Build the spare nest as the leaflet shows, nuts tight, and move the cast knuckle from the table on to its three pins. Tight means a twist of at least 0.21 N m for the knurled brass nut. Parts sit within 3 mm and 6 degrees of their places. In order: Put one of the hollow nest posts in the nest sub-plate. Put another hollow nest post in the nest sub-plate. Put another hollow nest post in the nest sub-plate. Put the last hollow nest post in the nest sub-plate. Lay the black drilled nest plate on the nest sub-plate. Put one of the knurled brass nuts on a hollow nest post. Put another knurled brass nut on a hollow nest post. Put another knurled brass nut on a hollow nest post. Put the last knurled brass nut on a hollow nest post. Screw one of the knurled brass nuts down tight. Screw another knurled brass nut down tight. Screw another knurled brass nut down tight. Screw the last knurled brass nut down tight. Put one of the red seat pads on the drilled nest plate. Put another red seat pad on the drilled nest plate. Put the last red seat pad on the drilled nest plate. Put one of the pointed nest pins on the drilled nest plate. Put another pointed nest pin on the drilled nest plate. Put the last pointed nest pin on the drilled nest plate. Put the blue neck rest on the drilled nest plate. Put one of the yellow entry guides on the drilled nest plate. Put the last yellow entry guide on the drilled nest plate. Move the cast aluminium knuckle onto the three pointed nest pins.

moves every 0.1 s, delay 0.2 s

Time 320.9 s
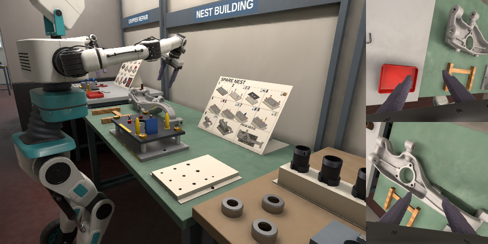C517 R479542597466590528568544441078e468493510 L364537686527592471571460442079e310487644

L499500500 B505499446
R499499501 B505500452
B504500458
L499500501 B503500464
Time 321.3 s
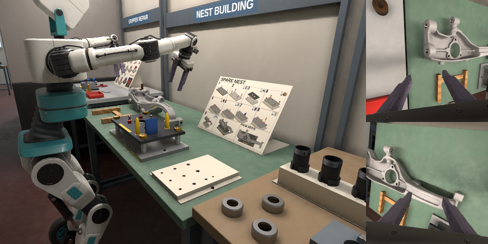C517 R494541574472590533556544430078e467493491 L396537682521592466560461430079e334487651

B502500472
R500500500 B502500479
L499500501 B501500486
R500501501 L499500501
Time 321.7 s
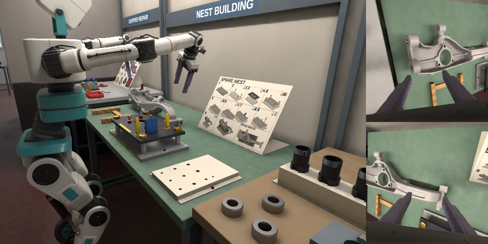C517 R500541560475590536549544425078e465493482 L413537677518592465553461425079e347487652

R499500501
L499500500
hold
hold
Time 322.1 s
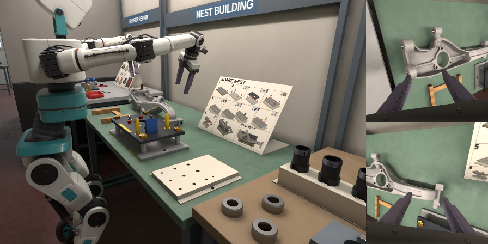C517 R500541558476590536548544424078e465493481 L416537677518592464551460424079e348488652

hold
hold
R497512505 L493514504
R494525509500499500500 L488529507500499500500
R495537508 L490536506
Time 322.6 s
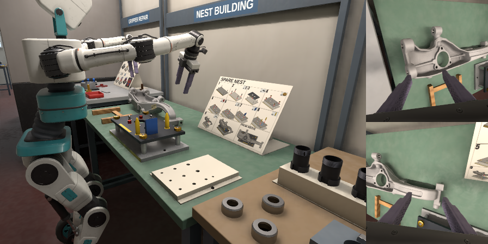C517 R500543559476590536548544424078e465494481 L415539677518592464551461424079e347488653

R497543505500499500500 L496532503
R499540501 L499519500
R500529500 L500507500
R500515500
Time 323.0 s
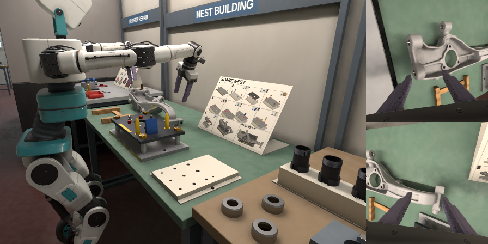C517 R498558562475590535549543424078e466502481 L412552679518592464552460424079e343493654

L500500500
hold
hold
R500510502 L500509499500499500500
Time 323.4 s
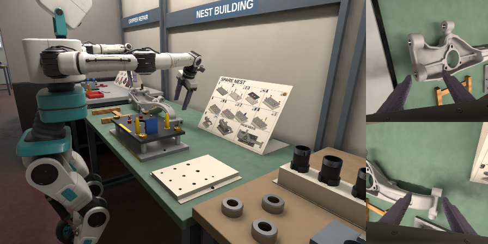C517 R498564562475590536549544424078e466504481 L412552679518592464552460424079e343494654

R499521504500499500500 L500520498
R497526505 L500525497
R497524505 L500525497
R497524504 L500525497
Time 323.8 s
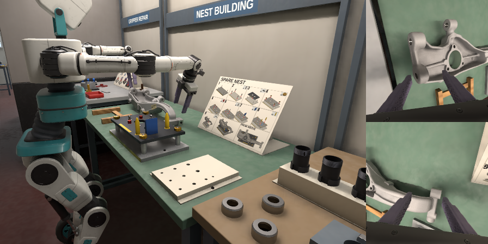C517 R498571563475590535550544425078e466508482 L412559678518592464553460425079e342496654

R497524504 L500525497
R497523504 L500523498
R497520504 L500520498500499499500
R499512502 L499512499
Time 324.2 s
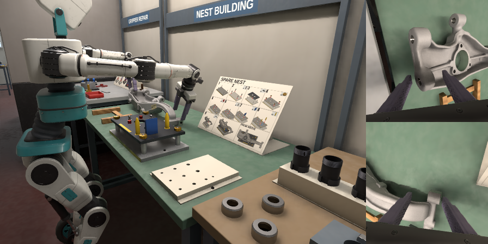C517 R496582565474590535550544425078e465513484 L412570677518592464553460425079e341499655

L499504500
hold
hold
L500500500500500500460
L500500500500500500460
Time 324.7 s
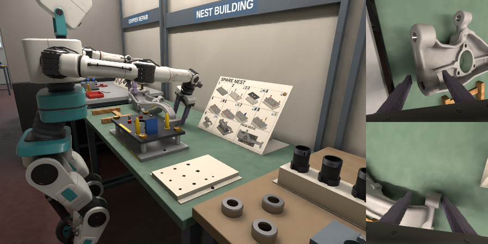C517 R496585565475590535550544425078e465514485 L412573676519592465553460425079e340500655

L500500500500500500460
L500500500500500500460
L500500500500500500460
L500500500500500500490
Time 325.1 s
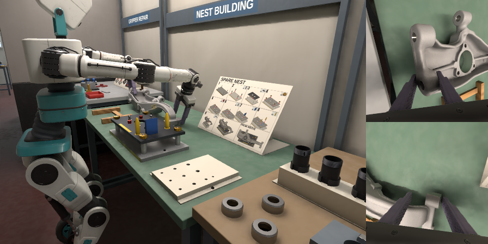C517 R496585565475590535550544425078e465514485 L412573676519592465553460425050e340500655

R499500500 L500501500499500500490
L500503501499500499490
R499499499 L499505501498500497500
R498499499 L498507501497500496500
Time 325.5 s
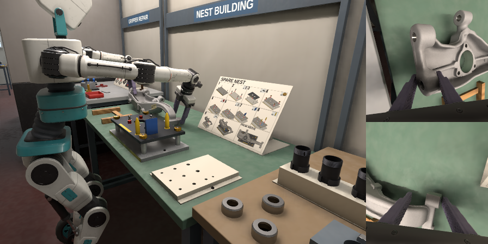C517 R496584565475590535550544425078e465514484 L412574677519592465553460425050e341501655

L498508502496500496500
L498508501496500496500
R500500500500500500487 L498507501497500497500
L499505500497500497500
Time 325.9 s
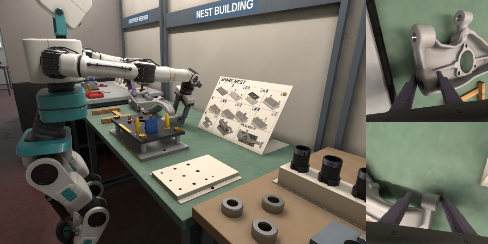C517 R495584565475590535550543425078e465514483 L411577677524589461550454427050e340503655

L499503500
hold
hold
R499500500500500500460
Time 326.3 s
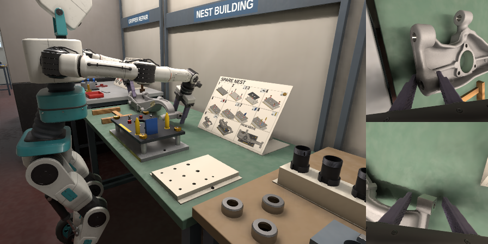C517 R495584565475590535549543425065e465514483 L411579678526588459549452428050e340504655

R499500500500500500460
R499499501500500500460
R499499501500500500490
R499500501500500501490
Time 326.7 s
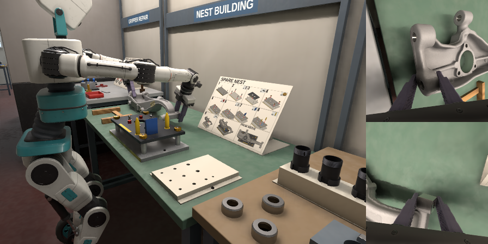C517 R495584565475590535550543425045e465514483 L411579678526588459549452428050e340504655

R499500501501500501490
hold
hold
hold
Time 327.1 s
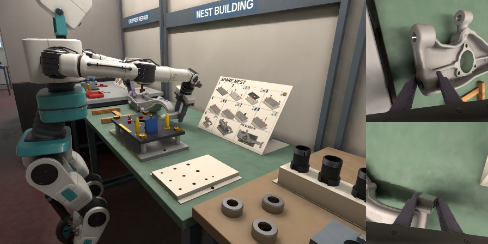C517 R495584565475590535550543425045e465514483 L411579678526588460550452428050e340504655

hold
R497499504 L503499496
R494499507 L505499493
R492498511 L508497489
R490495514501500501500 L510494486e500496499
R488490515 L511489485e501495500
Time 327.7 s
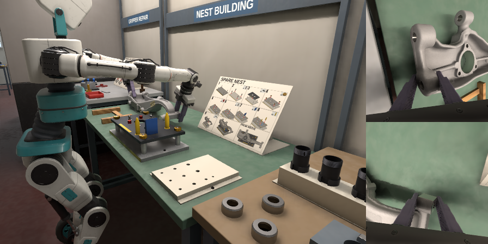C517 R495585565476591534550542424045e465514484 L411579678525589461551454427049e339503655

R487484515 L512483485e502496500
R487479516 L512476484e501495500
R487474516 L512470484
R487471516 L514468485
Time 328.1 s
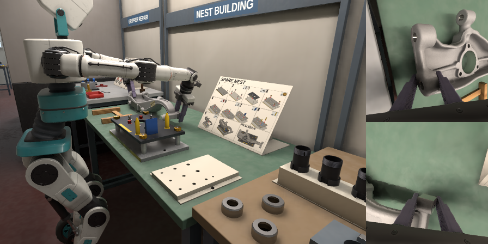C517 R496585565476592531550539422045e465513484 L410579677523589461552455427049e338502655

R487474516 L514471486
R487479516 L514476486
L514479486
hold
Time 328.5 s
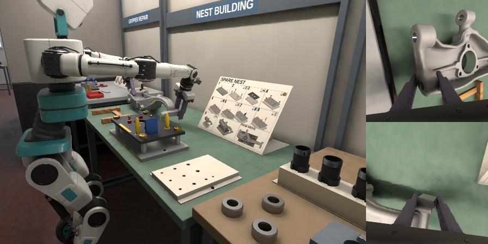C517 R495581565477592531550539422044e465511484 L410575677523589461552455427049e337501655

hold
R487470516 L514471486497502494500
R487457516505499501500 L513461486
R487447516505499500500 L513453486497501493500
R485448516505499500500 L512453485496501493500
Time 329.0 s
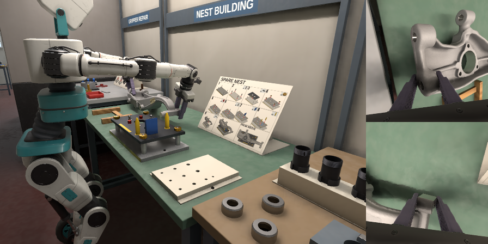C517 R496576565477592530550538422044e465508483 L410571678523589461552455428049e337500655

R486449516505499500500 L512454486496502493500
R486449515506499500500 L512455485496502492500
R486448511506499500500 L512455480
R486450504505499500500 L513456474496502492500
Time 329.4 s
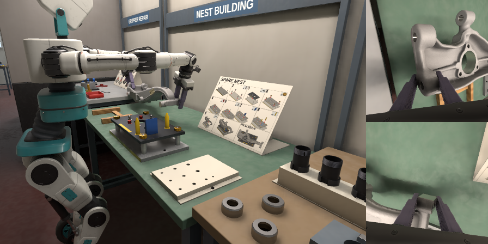C517 R495563565480593529551535422044e466500483 L410561678525588460551453428049e335498654

R488457493 L515460463
R490467483 L517465453
R492476473 L518471443
R492481468 L518475438
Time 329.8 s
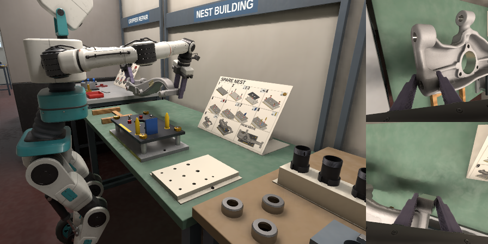C517 R496550559482594528552533421044e466495475 L410552671528587459550450429049e329498654

R492483466e498496460 L517478436
R492483466 L517479437e493497498
R493483467 L516479437
R493484467 L515479436
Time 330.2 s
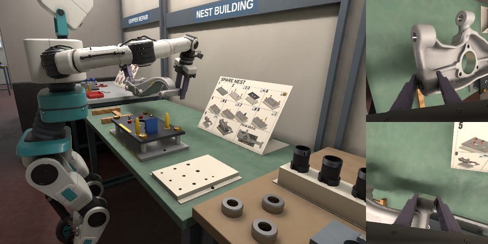C517 R499549539482594529551534421044e466494456 L414551652528587459550451429049e323499653

R493484467 L515480437
R493484466 L515480437
R494484467 L515480437
R494485467 L514481437
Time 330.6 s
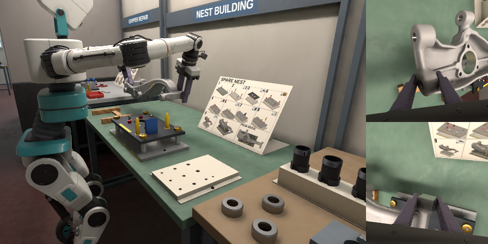C517 R501548518482594529551534421044e462496441 L416550631528587459549451428049e323499653

R494485467 L514482438
R495485467 L514482439e519485501
R495485468 L514482439e522484501
R495486468 L514482439e525485501
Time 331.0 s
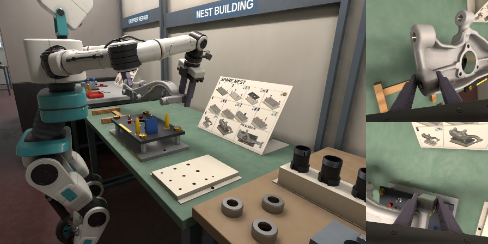C517 R504548496481594529551534421044e457497429 L419550610528587459549451428050e328496653

R496486467 L514482439e529484500
R496486467 L515482440e534481497
R496486467 L515482440
R497487467 L515482440
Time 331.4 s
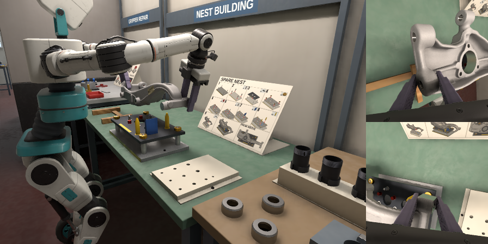C517 R506548473481594529551535421045e452498421 L422550586527587460549451427050e340489653

R497486468 L515481441
R497487469 L515481443
R497487474 L514482448e538478483
R496489481 L513484455e532481483
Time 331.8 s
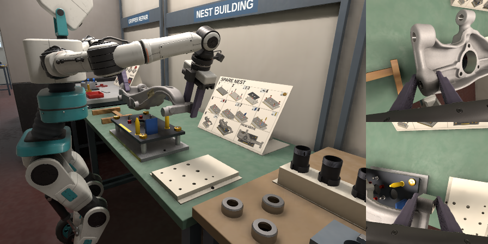C517 R509548454481594530551535421045e449499417 L424550568527588460549452427049e357481649

R495494493 L512488467e523488486
R494498503 L512492477
R493495510 L511489485495501494500
hold
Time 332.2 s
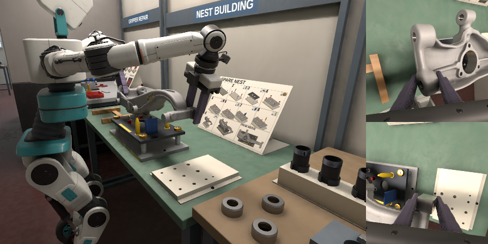C517 R510550442481594530551535422045e448499416 L426552555527588460549452427049e368477644

hold
R493487515 L511481489
hold
hold
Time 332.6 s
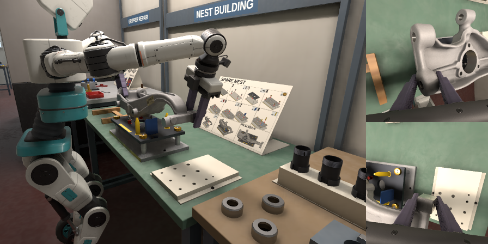C517 R510551441481594530551535421045e448499416 L426553555527588460548452427049e368477644

hold
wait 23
R495492514 L512486488
R497497514 L513491487495499494500
R496498515 L512492487
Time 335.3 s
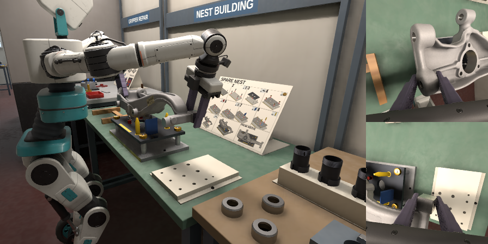C517 R510552441481594530551535422045e448500417 L426554554527588460548452427049e369477644

R495496515 L511490488
R493494515 L510488489
R493494515 L509488490496500494500
R494494512504498501500 L508489492497500495500
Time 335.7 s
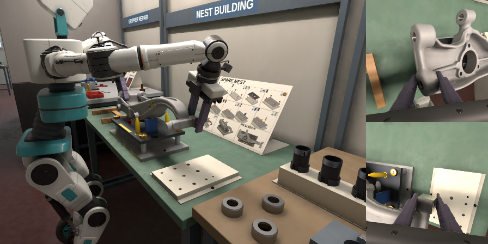C517 R511556441481594530551535422045e449501417 L426558554527588460549452428049e371478643

R496494509503499501500 L506490493498500497500
R497494506502499500500 L504492496499500498500
R498496503501499500500 L502495498499500498500
R499497502 L501497499499500499500
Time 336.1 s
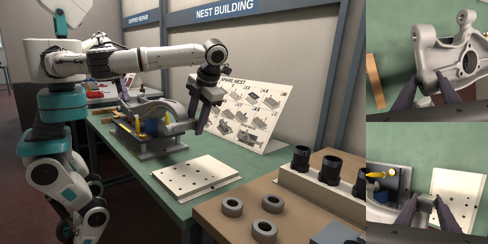C517 R512558441481594530552535422045e449501417 L426559554527588461550453427048e372478643

R500499500500500500500 L500498499
hold
L500499500
L500499500499501499500
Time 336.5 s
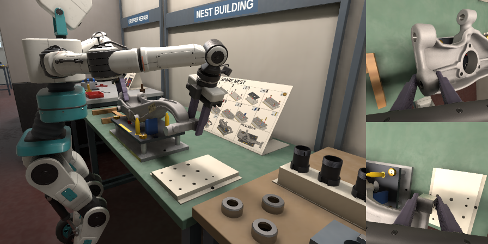C517 R512558441481594530552535422044e449501418 L426559554527588462550453427048e372478642

L500499500499501499490
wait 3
L500498500
hold
hold
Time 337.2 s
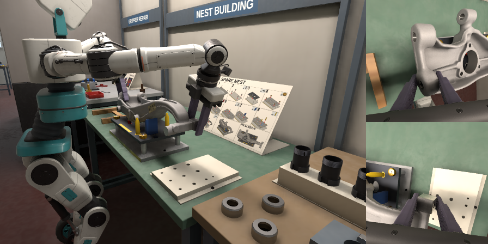C517 R512558441481594530552535422044e449502418 L426559554526588461550453427048e372478642

R500498500500500500509 L500498500499500499531
hold
hold
hold
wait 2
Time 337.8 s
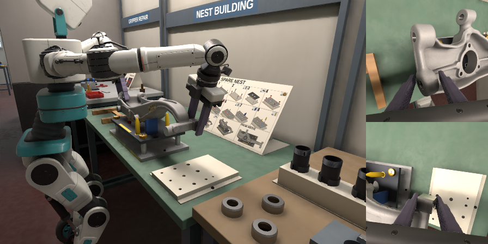C517 R512558441481594530552535422045e449502418 L426559554527588461549453427079e372478643

hold
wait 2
R499500500
R499501500
R499501500
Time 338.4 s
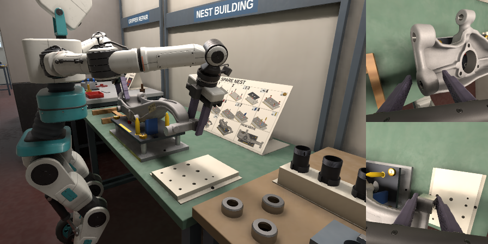C517 R512558441482594530552535422045e449502418 L426559554527588461549452427079e372478643

R500501501 L499492502
R500502501 L497479504
L496469507501500500500e484486501
R499501501 L495464509503500502500
